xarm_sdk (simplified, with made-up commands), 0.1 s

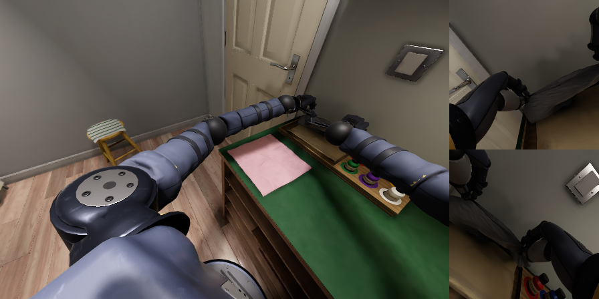R 794 11 96, 54 -17 -82, 83 -5 55, 0, tips 16 43 124, 21 57 125, 4 54 126, -13 49 121, -27 51 109. L 849 179 94, 54 -17 -82, -82 10 -56, 0, tips 15 -48 124, 22 -62 125, 5 -59 126, -13 -55 122, -27 -57 109. Base. Camera 110 54 489, 52 47 -72, 67 -74 0
right.set_servo_cartesian([793.9, 10.8, 95.5, 146.0, 6.5, 82.5])
right.set_gripper_position(0)
right.move_thumb(16.1, 42.5, 124.5)
right.move_index(20.7, 57.2, 125.2)
right.move_middle(4.1, 53.5, 125.8)
right.move_ring(-12.9, 48.7, 121.5)
right.move_little(-27.3, 50.6, 109.3)
left.set_servo_cartesian([848.8, 179.4, 94.2, -145.8, -5.1, -100.3])
left.set_gripper_position(0)
left.move_thumb(15.2, -48.2, 123.6)
left.move_index(21.9, -61.8, 125.3)
left.move_middle(4.5, -59.4, 125.7)
left.move_ring(-12.8, -54.8, 122.0)
left.move_little(-27.3, -56.5, 109.5)
base.move(0.0, 0.0, 0.0)

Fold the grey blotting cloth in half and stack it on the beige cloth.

right.set_servo_cartesian([771.6, 17.8, 72.1, 147.2, 6.3, 82.6])
right.set_gripper_position(1)
right.move_thumb(16.4, 58.3, 118.4)
right.move_index(20.2, 49.6, 122.5)
right.move_middle(4.0, 47.1, 123.8)
right.move_ring(-12.9, 48.6, 121.5)
right.move_little(-27.3, 50.9, 109.4)
left.set_servo_cartesian([827.2, 187.0, 70.7, -146.9, -4.8, -100.2])
left.move_thumb(16.8, -61.4, 118.2)
left.move_index(21.0, -52.4, 122.3)
left.move_middle(4.7, -54.3, 123.7)
left.move_little(-27.2, -56.6, 109.4)
